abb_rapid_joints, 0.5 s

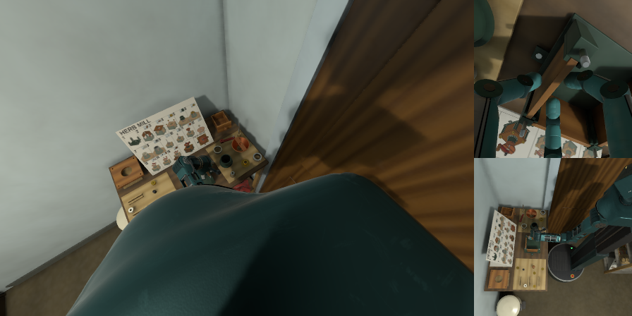R joints -1 7 87 -41 -86 -87, 461 -67 870, 16 -2 -99, -3 100 -2, 30, tips 0 -24 153, 20 12 153, -20 12 153. Torso joints 811. Base. Camera 83 -34 1686, 38 -25 -89, -55 -84 0
MoveAbsJ [-1.2,7.3,87.1,-41.3,-86.0,-87.3], vmax, fine, tool0;
g_MoveTo 30.5;
Set_thumb [0.0,-23.8,152.5];
Set_index [20.2,11.7,152.6];
Set_middle [-20.3,11.7,152.7];
Set_torso [811.1];
Set_base [0.0,0.0,0.0];

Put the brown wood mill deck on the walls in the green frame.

MoveAbsJ [-7.2,10.6,98.2,-41.4,-94.9,-100.2], vmax, fine, tool0;
g_MoveTo 81.3;
Set_thumb [0.0,-49.1,152.7];
Set_index [42.8,24.6,152.7];
Set_middle [-42.6,24.5,152.8];
